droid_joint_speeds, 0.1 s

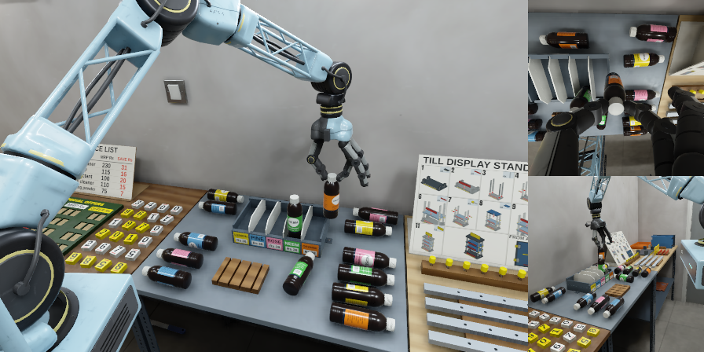R joints 18 51 -33 78 23 61 53, 672 -496 243, -8 -4 -100, -28 -96 6, 21, tips 0 -23 176, 30 95 176, 0 21 178, -30 95 176. Torso joints 606. Base. Camera -228 -406 717, 88 11 -47, 9 -99 -6

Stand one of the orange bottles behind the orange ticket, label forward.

[-0.16, 0.12, -0.29, -0.14, 0.34, 0.30, 1.51, 0.96, 0.000, 0.000, 0.000, 0.000, 0.000, 0.000, 0.000, 0.000, 0.000, 0.000, 0.000, 0.000, 0.000, 0.000, 0.000, 0.00]
